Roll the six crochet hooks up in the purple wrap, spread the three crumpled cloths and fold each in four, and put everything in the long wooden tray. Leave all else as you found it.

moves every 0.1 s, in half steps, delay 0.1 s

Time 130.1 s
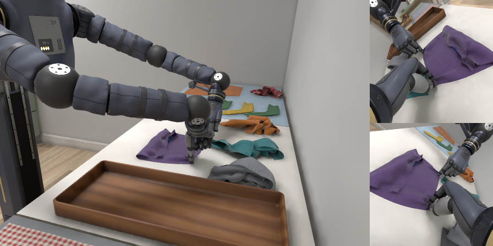C520 R509596437494600506526496597000t515538625i517551626m506543567r491540559l479539554e434533392 L520596477492600498531504595000t515461624i516448626m506455563r490457556l478458551e473533544

R499500498499500498500m500500497r500501497 L498500501499500498500
R497496499l500501498 L498496501e499490513
R497492499499500498500m500501498 L499490503498500496500
R497486497498500496500r499501499 L499484503
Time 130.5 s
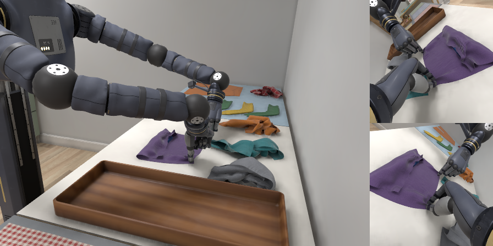C520 R509595437496600505526496597000t515538625i517551625m506544564r491541557l479540552e434533390 L520596477494600498531504595000t515461624i516448626m506455563r490457556l478458551e473532546

R495482498r499501499l500501499 L496480502499500498500
R493478499498500496500m500501499 L494476501500500496500
R488474499499500492500r500501499 L488474503499500492500
R481468502497500488500r500501499l500501500 L483468505495500489500
